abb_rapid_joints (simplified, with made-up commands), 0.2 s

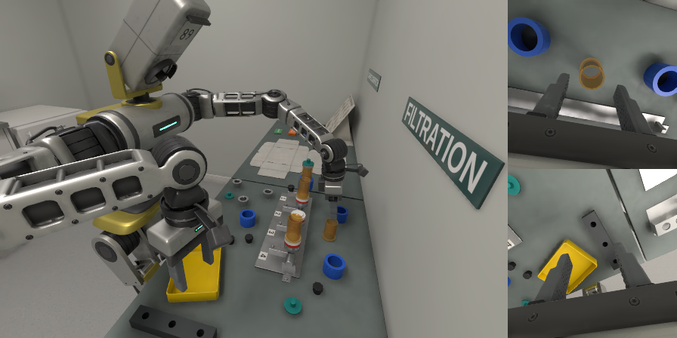R joints 112 72 -102 123 -80 94 66, 351 -290 243, 0 0 -100, -25 -97 0, 55. L joints 94 21 -113 64 -84 66 45, 590 145 118, 16 1 -99, 2 -100 -1, 58. Torso joints 418. Base. Camera 534 -532 594, -27 84 -46, 95 31 1
T_ROB_R: MoveAbsJ [112.0,72.2,-102.0,123.3,-79.6,93.8,65.5], v10, fine, tool0;
T_ROB_R: g_MoveTo 55.1;
T_ROB_L: MoveAbsJ [94.4,20.6,-113.0,64.5,-83.8,66.0,44.6], v10, fine, tool0;
T_ROB_L: g_MoveTo 58.0;
Set_torso [417.8];
Set_base [0.0,0.0,0.0];

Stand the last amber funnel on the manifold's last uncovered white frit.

T_ROB_L: MoveAbsJ [93.0,20.6,-113.1,64.0,-84.5,64.3,44.5], v80, fine, tool0;
